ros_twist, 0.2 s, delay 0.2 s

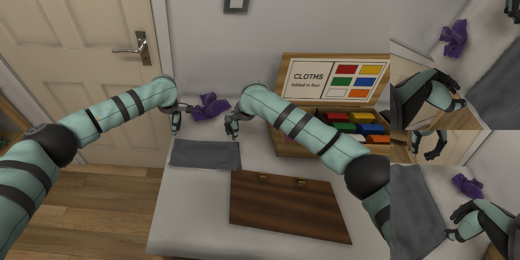R 602 -79 73, -24 -7 -97, 90 36 -25, 23, tips 13 22 105, 18 57 105, 4 57 105. L 615 125 68, -33 2 -94, -94 4 33, 23, tips 13 -22 105, 18 -57 106, 4 -57 106. Base. Head 5 38. Camera 161 7 563, 68 7 -73, 9 -100 -1

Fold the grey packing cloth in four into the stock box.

right_twist: {linear: {x: -0.037, y: 0.039, z: 0.014}, angular: {x: 0.07, y: -0.16, z: 0.55}}
right_gripper: {position: 0.023}
right_thumb: {thumb_x: 0.000, thumb_y: 0.000, thumb_z: 0.000}
right_index: {index_x: 0.000, index_y: 0.000, index_z: 0.000}
right_middle: {middle_x: 0.000, middle_y: 0.000, middle_z: 0.000}
left_twist: {linear: {x: -0.044, y: 0.045, z: 0.027}, angular: {x: 0.01, y: -0.17, z: 0.02}}
left_gripper: {position: 0.023}
left_thumb: {thumb_x: 0.000, thumb_y: 0.000, thumb_z: 0.000}
left_index: {index_x: 0.000, index_y: 0.000, index_z: 0.000}
left_middle: {middle_x: 0.000, middle_y: 0.000, middle_z: 0.000}
cmd_vel: {linear: {x: 0.000, y: 0.000}, angular: {z: 0.00}}
head: {pan: 0.00, tilt: 0.00}
